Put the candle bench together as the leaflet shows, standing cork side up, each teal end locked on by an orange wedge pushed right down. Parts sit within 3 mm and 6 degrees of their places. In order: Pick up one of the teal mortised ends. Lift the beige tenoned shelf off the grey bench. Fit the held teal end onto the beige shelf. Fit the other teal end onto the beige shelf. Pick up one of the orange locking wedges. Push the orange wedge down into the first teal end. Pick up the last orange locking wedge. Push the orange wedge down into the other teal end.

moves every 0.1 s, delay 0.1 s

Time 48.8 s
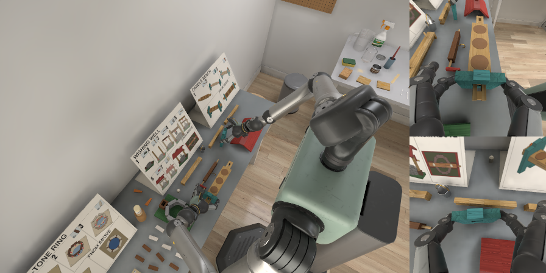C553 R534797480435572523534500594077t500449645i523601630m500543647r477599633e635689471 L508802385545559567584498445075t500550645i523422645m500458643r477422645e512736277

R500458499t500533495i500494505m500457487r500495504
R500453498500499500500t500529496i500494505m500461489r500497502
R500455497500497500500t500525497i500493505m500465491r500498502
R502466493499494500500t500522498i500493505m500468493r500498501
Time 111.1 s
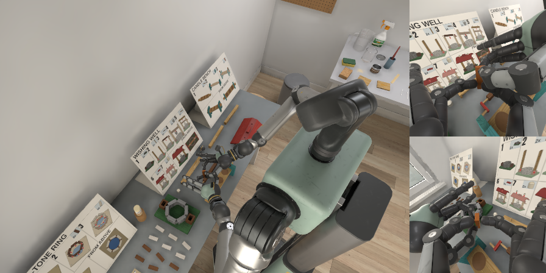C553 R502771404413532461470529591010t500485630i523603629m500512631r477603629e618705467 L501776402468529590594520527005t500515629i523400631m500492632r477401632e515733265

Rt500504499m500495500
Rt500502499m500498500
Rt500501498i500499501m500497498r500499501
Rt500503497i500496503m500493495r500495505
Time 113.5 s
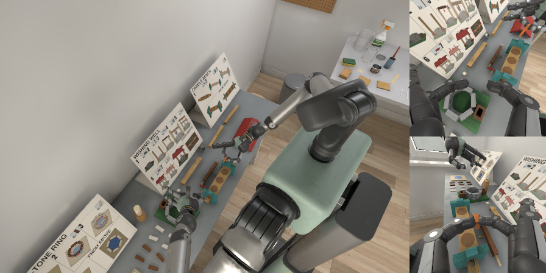C553 R532776428426526438433479572002t500488628i523586642m500508630r477589640e632691473 L483768374502564577599509491030t500524629i523398629m500477631r477398630e480694249

R527512523511486514500 L482494483490508495500
R520514516509489510500 L487495488492506496500
R512515508506492507500 L492497492495504498500
R506515501503496504500 L497498496
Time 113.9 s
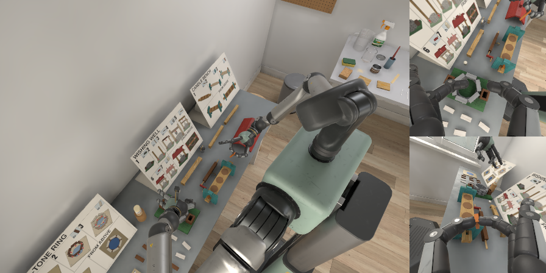C553 R542782436434524429428456553002t500488628i523586642m500508630r477589640e630692473 L476766368513573567598501481030t500524629i523398629m500477631r477398630e475685250

R501513497501499501500 L500499498499501500500
R499509496
R499505497
R500503498
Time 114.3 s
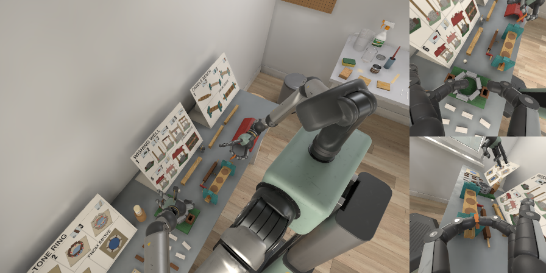C553 R543787436435523428427454551002t500488628i523586642m500508630r477589640e627697471 L475766367514574565598500479030t500524629i523398629m500477631r477398630e474684251

L500500500
hold
R501499500
hold
hold
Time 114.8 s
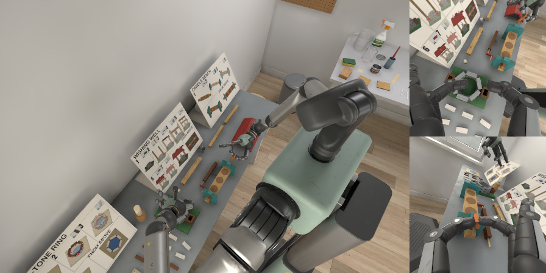C553 R543788436435524428427454551002t500488628i523586642m500508630r477589640e627697471 L475766368514574565598500479030t500524629i523398629m500477631r477398630e474685251

R500505495501500499500
R500510490501500498500m500482487
R499511490
R498509492
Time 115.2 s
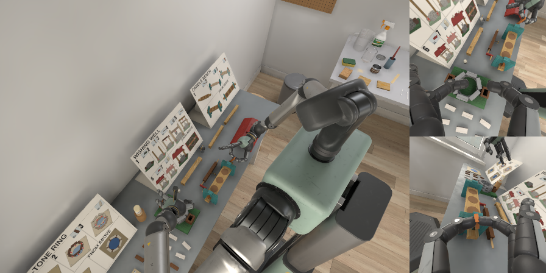C553 R542791433435525428427455551002t500488628i523586642m500508630r477589640e626698471 L475766368514574565598500479030t500524629i523398629m500477631r477398630e474685251

R498507495
R500505498
R501504499
R501503499
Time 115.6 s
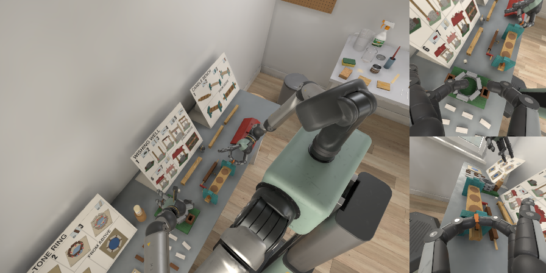C553 R542794432435525428427455551002t500488628i523586642m500508630r477589640e625701469 L475766368514574565598500479030t500524629i523398629m500477631r477398630e474685251

R501502499500500498500
R501500499498500496500
R500500500496501492500
R498500501494501487500
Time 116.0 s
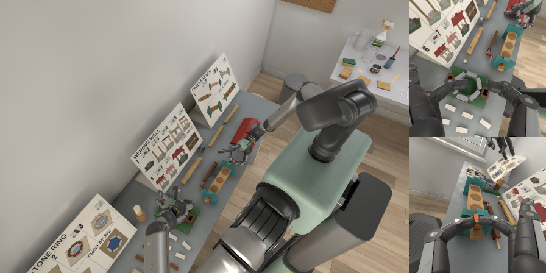C553 R542795431436526428425459552002t500488628i523586642m500508630r477589640e624702469 L475766368514574565598500479030t500524629i523398629m500477631r477398630e474685251

R497500501493500484500
R496501501493500484500
R496502501495500484500
R496503501497500485500e485491505
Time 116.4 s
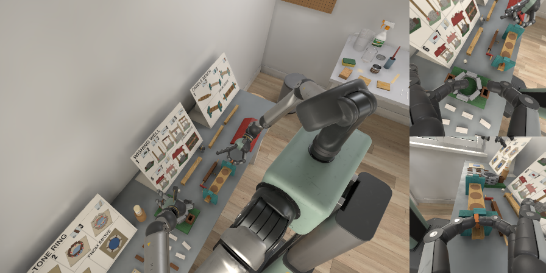C553 R540795432442533425419483556002t500488628i523586642m500508630r477589640e622699471 L475766368514574565598500479030t500524629i523398629m500477631r477398630e474685251

R497503500499500488500
R497503500501500491500
R499501500501500495500
Rt500510495m500481486
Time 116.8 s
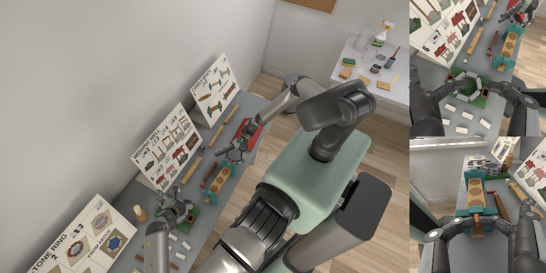C553 R539797433448541425417497556002t500488628i523586642m500508630r477589640e617696472 L475766368514574565598500479030t500524629i523398629m500477631r477398630e474685251

hold
R501499500500500500500
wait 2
R500501499501500499500
R501503499
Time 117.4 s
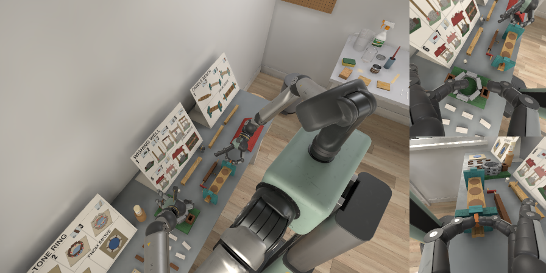C553 R539797433448541425417498556002t500488628i523586642m500508630r477589640e616696473 L475766368514574565598500479030t500524629i523398629m500477631r477398630e474685251

R501505498500501499500
R501507498498501500500
R501506499497500501500
R501505500497500502500
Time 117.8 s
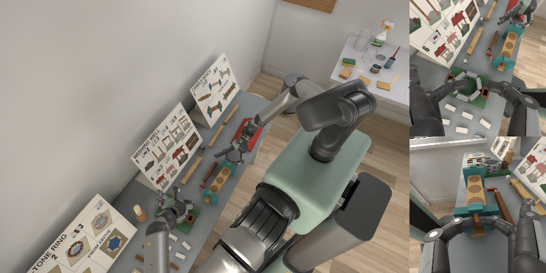C553 R538799432448541425418499557002t500488628i523586642m500508630r477589640e616697472 L475766368514574565598500479030t500524629i523398629m500477631r477398630e474685251

R501503500
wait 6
Rt500505497i500501499m500490493
Rt500499500i500501500m500499500
Rm500501500
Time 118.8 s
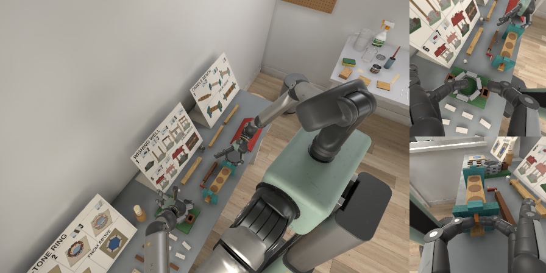C553 R538801432447539424418499557002t500488628i523586642m500508630r477589640e615700470 L475766368514574565598500479030t500524629i523398629m500477631r477398630e474685251

Rt500499500i500501499
Rt500499500m500501500
R501498500t500499500i500502499m500501500r500501499
Rt500495500m500505499r500502499
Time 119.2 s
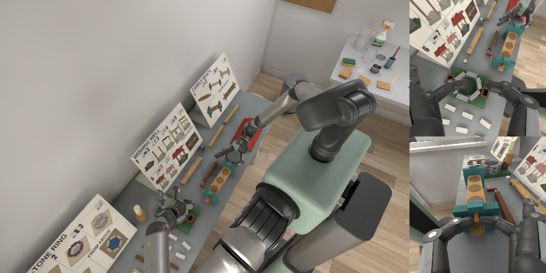C553 R538801432447539424418499557006t500486629i523586642m500509631r477589640e616700470 L475766368514574565598500479030t500524629i523398629m500477631r477398630e474685251

R501497500t500490500i500509494m500511499r500508494
R502494502t500488501i500511492m500512500r500509493
R504490505t500488501i500509493m500512501r500508494
R507483509t500489501i500508494m500511501r500507494
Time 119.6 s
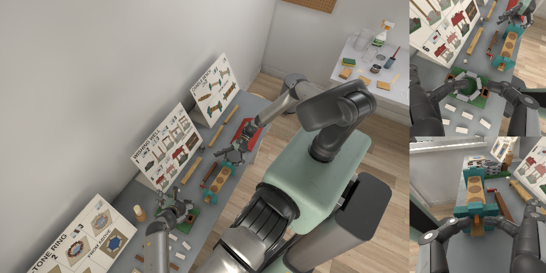C553 R539799433447539424418499557022t500478629i523594637m500518630r477595636e616699471 L475766368514574565598500479030t500524629i523398629m500477631r477398630e474685251

R509476512t500489503i500504497m500512502
R512469516t500488507i500504496m500512506r500503497
R513465519t500491508i500503497m500510508r500504496
R513465519t500495504r500504496
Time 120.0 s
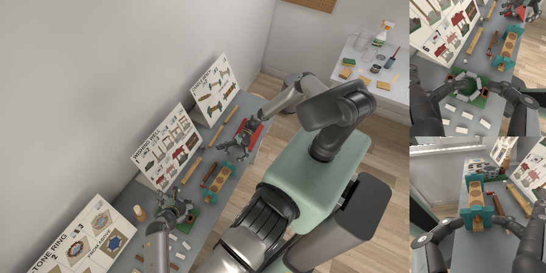C553 R542790438447539424418499557049t500466632i523600632m500532633r477599633e622691474 L475766368514574565598500479030t500524629i523398629m500477631r477398630e474685251

R512469516
R509477512i500501499
R505484508499499501500
R502492503
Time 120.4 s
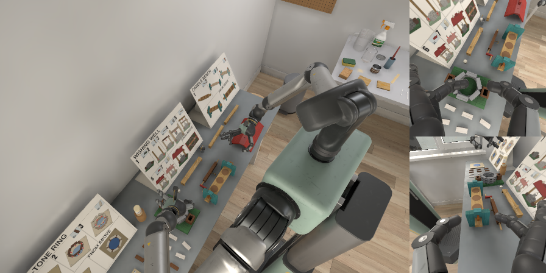C553 R547777445447539425418499557060t500461637i523602629m500538639r477599632e630680477 L475766368514574565598500479030t500524629i523398629m500477631r477398630e474685251

Rt500499500
R501499499
hold
hold
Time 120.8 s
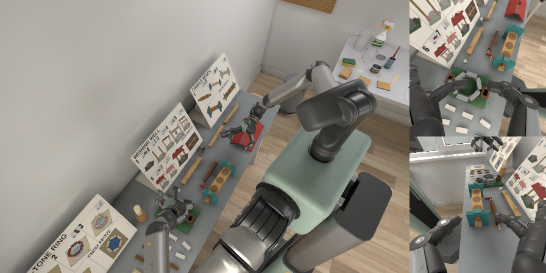C553 R548775446448538424417499556061t500460637i523602629m500538639r477599633e631680477 L475766368514574565598500479030t500524629i523398629m500477631r477398630e474685251

hold
Rt500501500
hold
hold
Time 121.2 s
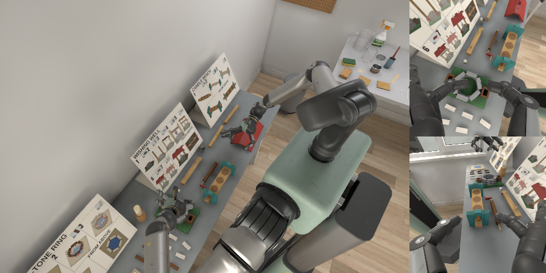C553 R548775446448538424417499556061t500460637i523602629m500538639r477599633e631679477 L475766368514574565598500479030t500524629i523398629m500477631r477398630e474685251

hold
hold
hold
hold
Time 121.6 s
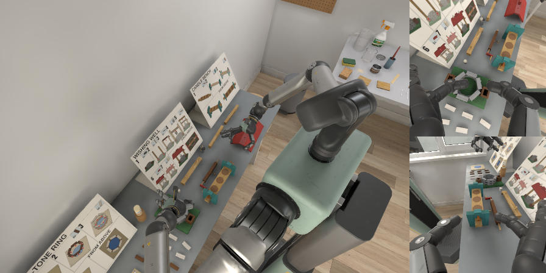C553 R548775446448538424417499556061t500460637i523602629m500538639r477599633e631679477 L475766368514574565598500479030t500524629i523398629m500477631r477398630e474685251

done
